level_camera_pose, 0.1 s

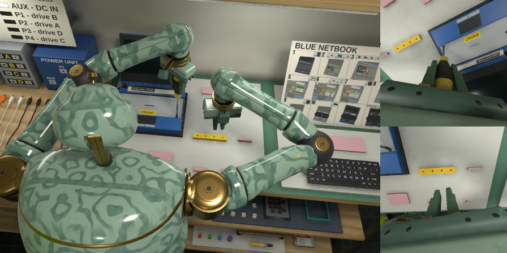R 120 869 655, 0 100 5, 100 0 9, 13. L -15 820 773, 0 100 1, -74 0 67, 29. Base. Camera 1842, 3 80 60, 100 -3 0
R530717414500600505600500509013 L496705443500600501426500567029 B500500500

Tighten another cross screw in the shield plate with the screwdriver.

L496705443500600501404499528000
